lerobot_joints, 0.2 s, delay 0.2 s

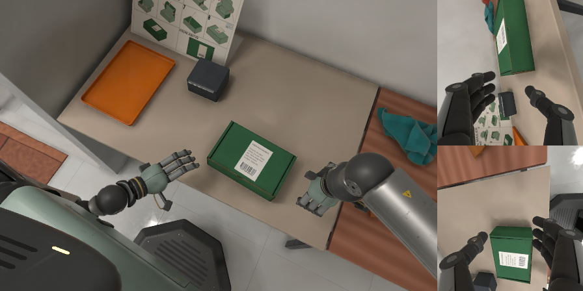R joints 111 53 -118 124 -70 -6 -23, 480 -256 182, 19 0 -98, -98 -3 -19, 79, tips 0 -49 145, 23 47 147, 0 47 147, -23 47 147. L joints -10 51 -72 135 51 -20 5, 365 94 107, 85 -39 -35, -29 21 -93, 52, tips 0 35 145, 23 -34 147, 0 -34 146, -23 -34 147. Torso joints 760. Base. Camera 186 -109 942, 32 17 -93, 53 -85 2
{"right_j1.pos": 110.9, "right_j2.pos": 52.9, "right_j3.pos": -118.0, "right_j4.pos": 123.8, "right_j5.pos": -69.7, "right_j6.pos": -5.9, "right_j7.pos": -23.3, "right_grip.pos": 63, "right_thumb_x.pos": 0.0, "right_thumb_y.pos": -49.3, "right_thumb_z.pos": 144.7, "right_index_x.pos": 23.0, "right_index_y.pos": 47.0, "right_index_z.pos": 146.7, "right_middle_x.pos": 0.0, "right_middle_y.pos": 47.2, "right_middle_z.pos": 146.7, "right_ring_x.pos": -23.0, "right_ring_y.pos": 47.1, "right_ring_z.pos": 146.6, "left_j1.pos": -10.0, "left_j2.pos": 51.4, "left_j3.pos": -72.2, "left_j4.pos": 134.9, "left_j5.pos": 51.3, "left_j6.pos": -19.5, "left_j7.pos": 4.6, "left_grip.pos": 41, "left_thumb_x.pos": 0.0, "left_thumb_y.pos": 35.5, "left_thumb_z.pos": 144.7, "left_index_x.pos": 23.0, "left_index_y.pos": -34.1, "left_index_z.pos": 146.7, "left_middle_x.pos": 0.0, "left_middle_y.pos": -34.2, "left_middle_z.pos": 146.4, "left_ring_x.pos": -23.0, "left_ring_y.pos": -34.2, "left_ring_z.pos": 146.7, "t1.pos": 760.1, "forward.pos": 0.0, "left.pos": 0.0, "turn_left.pos": 0.0}

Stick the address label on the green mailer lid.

{"done": true}
